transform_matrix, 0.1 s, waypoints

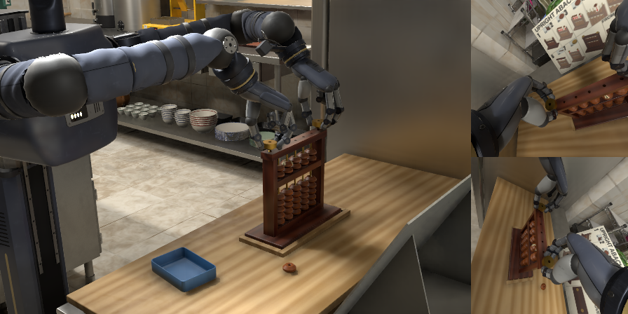R 551 44 234, 0 -1 -100, 68 73 -1, 20, tips 15 30 124, 23 65 125, 7 66 125, -9 41 58, -21 40 52. L 590 217 234, 0 0 -100, -100 6 0, 20, tips 15 -30 124, 24 -65 125, 6 -65 125, -10 -41 57, -21 -40 52. Base. Camera 1025 -986 614, -44 83 -34, 89 46 -3
right matrix: -0.730 0.684 -0.003 0.551 0.684 0.730 -0.011 0.044 -0.005 -0.010 -1.000 0.234; gripper: 0.020; thumb: 0.015 0.030 0.124; index: 0.023 0.065 0.125; middle: 0.007 0.066 0.125; ring: -0.009 0.041 0.058; little: -0.021 0.040 0.052
left matrix: -0.064 -0.998 0.001 0.590 -0.998 0.064 0.003 0.217 -0.003 -0.001 -1.000 0.234; gripper: 0.020; thumb: 0.015 -0.030 0.124; index: 0.024 -0.065 0.125; middle: 0.006 -0.065 0.125; ring: -0.010 -0.041 0.057; little: -0.021 -0.040 0.052
base: 0.000 0.000 0.000

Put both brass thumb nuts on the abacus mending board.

right matrix: -0.979 0.204 -0.004 0.552 0.204 0.979 -0.003 0.044 0.004 -0.004 -1.000 0.235; gripper: 0.006; thumb: 0.015 0.041 0.121; index: 0.023 0.060 0.124; middle: 0.006 0.059 0.123; ring: -0.010 0.041 0.058
left matrix: 0.470 -0.883 -0.003 0.590 -0.883 -0.470 0.001 0.216 -0.002 0.002 -1.000 0.234; gripper: 0.007; thumb: 0.017 -0.041 0.120; index: 0.023 -0.058 0.123; middle: 0.006 -0.060 0.123; ring: -0.010 -0.041 0.058; little: -0.021 -0.040 0.053
